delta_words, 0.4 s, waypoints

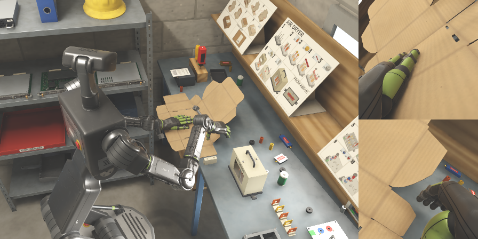R 245 1211 1225, 4 98 19, 92 -11 39, 81, tips 15 0 125, 21 95 126, 4 96 125, -12 95 122, -28 97 106. L 58 1326 1353, 42 89 20, -79 46 -40, 30, tips 57 -104 74, 27 -144 96, 4 -153 102, -18 -145 97, -39 -123 85. Base. Camera 2121, 3 67 74, 100 -4 0

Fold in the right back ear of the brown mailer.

R left 62 down 10 near 3 tipaway 0 close 2t500500499i500500499m500498500r500499500l500499501 L left 2 down 8 tipleft 1 close 3t498500501i499500500m502505505r500502503l499501501 B500500500
